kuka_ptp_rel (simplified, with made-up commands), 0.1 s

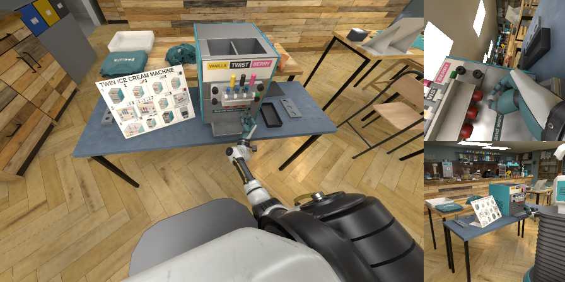R joints 8 10 77 51 44 69, 539 -385 860, 82 13 55, 19 -98 -5, 5, tips 15 32 124, 16 59 126, 7 44 75, -10 40 66, -22 39 60. Torso joints 298. Base. Head -20 52. Camera 96 -29 1386, 52 -21 -83, -34 -94 2

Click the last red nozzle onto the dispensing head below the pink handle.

PTP_REL {A1 0.45, A2 -0.12, A3 0.15, A4 0.75, A5 -0.46, A6 -0.62}
GRIP(0.2)
SET_thumb({thumb_x 0.0, thumb_y 1.7, thumb_z 0.0})
SET_index({index_x 0.3, index_y -2.2, index_z 0.1})
